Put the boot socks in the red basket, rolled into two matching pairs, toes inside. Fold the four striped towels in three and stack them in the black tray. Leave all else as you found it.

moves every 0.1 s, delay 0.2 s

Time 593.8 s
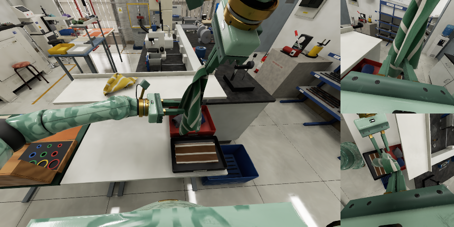C547 R528540322490590542497458591002e602508288 L513579324596519519519500402032e394565283 E497548

hold
hold
L500500500500500500483
hold
hold
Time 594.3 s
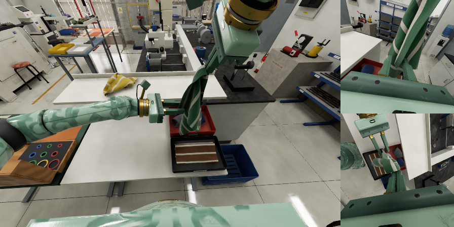C547 R528540322490590542497458591002e602508288 L513579324596519519519500402029e394565283 E497548

hold
hold
L500499499
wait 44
L500500499500500500494
L500500499500500500494
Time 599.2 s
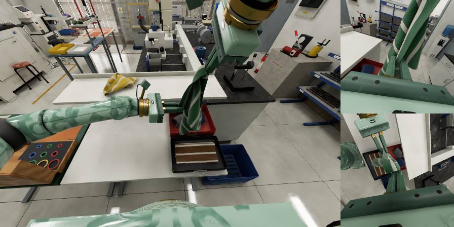C547 R528540322490590542497458591002e602508288 L513579324596519519519500402012e394565283 E497548

L500500500500500500495
hold
hold
hold
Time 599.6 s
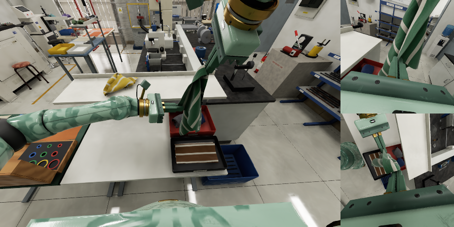C547 R528540322490590542497458591002e602508288 L513579324596519519519500402002e394565283 E497548

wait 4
R500500499 L497499499500500502500
R499501499499500500500 L494498498500500503500
R498503499499500501500 L489496498501500506500
R497505499498500501500 L485496497500500508500
R497506499498499501500 L482495496500500510500e488464499
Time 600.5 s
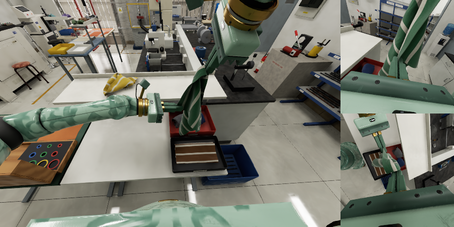C547 R527540322490590541498458591002e602508288 L512579324596521519519500402002e393562284 E497548

R497506498497499502500 L481495496500500511500
R497506498 L481494496500501511500
R497506498498500502500 L481494496500501511500
R497506498497499501500 L480494496500500511500
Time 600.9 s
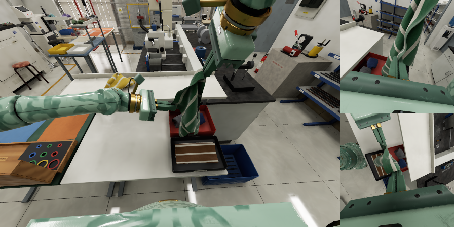C547 R526543322488592538497461592002e602510289 L505577323592534520520503402002e388549283 E497548

R497507498497499501500 L481494496500500511500
R496509498497500502500 L482493496500501513500
R496510498496500502500 L482492495500501515500
R496511498496499502500 L482492495500500516500
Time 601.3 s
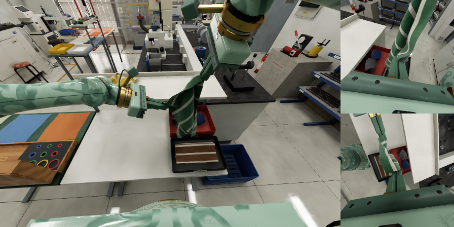C547 R525546321486593534497465594002e602512291 L497575321586548519519506402002e385540280 E497548

R495512497496499502500 L481491495500500516500
R495512497496499502500 L481491495500501516500e501473495
R495512497496499502500 L482491495500501516500e503474496
R496512498496500502500 L482491496500501516500e504474496
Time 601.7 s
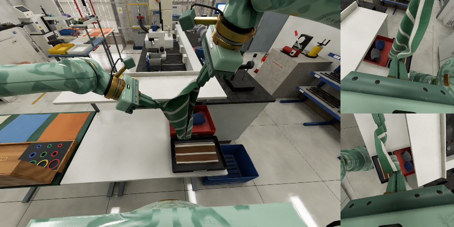C547 R523551320483594529498470595002e602515292 L488572319573566519516510402002e383529277 E497548

R496513498496500503500 L483490496500501516500
R495513497496499503500 L483490496500500517500
R494514496496499502500 L483490496500500517500
R494513497496499502500 L484490497500501516500
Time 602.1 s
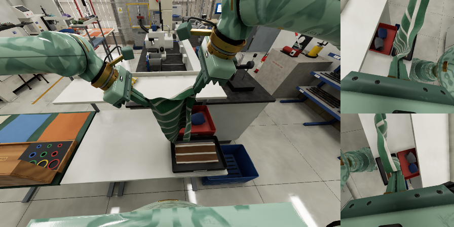C547 R521557320479595522498477597002e602520294 L480567317554582518512514402002e386516275 E497548

R495512497496499502500 L485491497500501515500
R497509498497500502500 L489493497500500512500
R498505499 L493495498500500508500
R499502499
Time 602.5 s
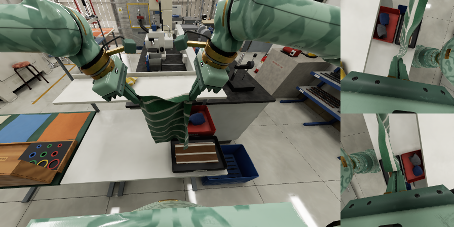C547 R519562319476596517497482598002e601523295 L474564316536591518508516402002e389509275 E497548

hold
hold
hold
hold
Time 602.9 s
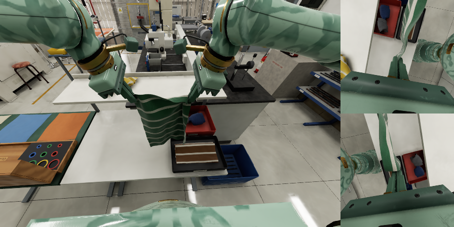C547 R518564318475596516498483598002e601525296 L472563316530594518508517402002e390506274 E497548

hold
hold
hold
hold
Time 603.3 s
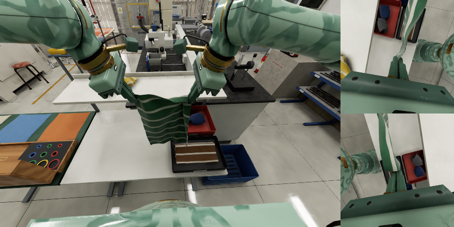C547 R518564318475596516498483598002e601525296 L472563316530594518507517402002e390506274 E497548

hold
hold
hold
hold
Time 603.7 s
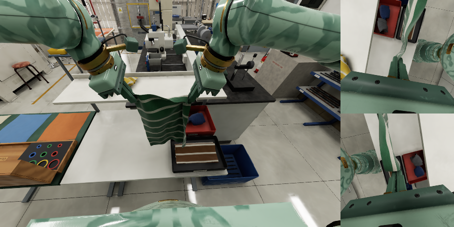C547 R518564318475596516498483598002e601525296 L472563316530594518507517402002e390506274 E497548

hold
hold
hold
hold
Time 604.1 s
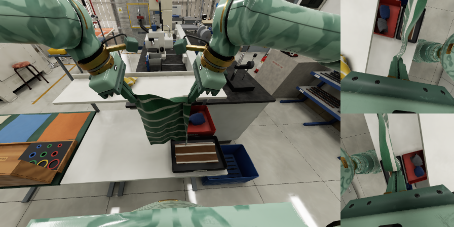C547 R518564318475596516498483598002e601525296 L472563316530594518507517402002e390506274 E497548

hold
hold
hold
hold
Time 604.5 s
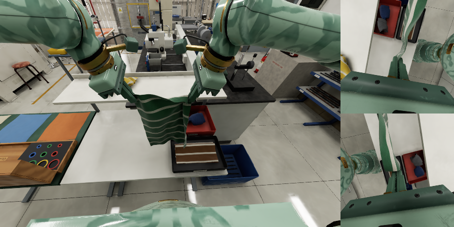C547 R518564318475596516498483598002e601525296 L472563316530594518507517402002e390506274 E497548

hold
hold
hold
hold
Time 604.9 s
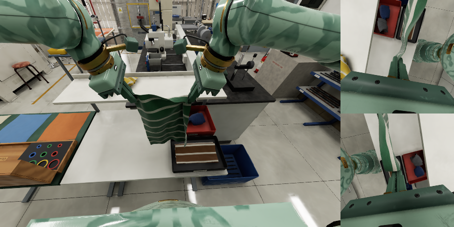C547 R518564318475596516498483598002e601525296 L472563316530594518507517402002e390506274 E497548

hold
hold
hold
hold
